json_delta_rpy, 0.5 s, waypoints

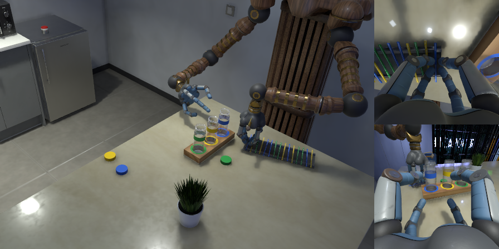R 644 -175 129, 28 96 0, 68 -20 -70, 97, tips 0 -58 179, 59 0 179, 0 58 179, -59 -1 179. L 610 113 40, 0 0 -100, 91 -42 0, 20, tips 0 20 179, 20 0 179, 0 -20 179, -20 0 179. Base. Camera 1910 758 1123, -63 -51 -58, -66 75 6

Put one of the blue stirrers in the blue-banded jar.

{"right": {"position": {"x": 0.1, "y": -0.5, "z": -0.1}, "thumb": {"thumb_x": 0.0, "thumb_y": -0.6, "thumb_z": -0.5}, "index": {"index_x": -0.1, "index_y": 0.5, "index_z": -0.7}, "middle": {"middle_x": 0.1, "middle_y": 0.7, "middle_z": 0.0}, "ring": {"ring_x": 0.1, "ring_y": 0.1, "ring_z": 0.1}}, "left": {"position": {"x": 3.0, "y": -5.8, "z": -13.7}, "rotation": {"roll": 0.0, "pitch": -0.1, "yaw": 0.1}, "grip": 0.09, "thumb": {"thumb_x": 0.0, "thumb_y": -3.0, "thumb_z": 0.0}, "index": {"index_x": -3.0, "index_y": 0.0, "index_z": 0.0}, "middle": {"middle_x": 0.0, "middle_y": 2.0, "middle_z": 0.0}, "ring": {"ring_x": 2.0, "ring_y": 0.0, "ring_z": 0.0}}}
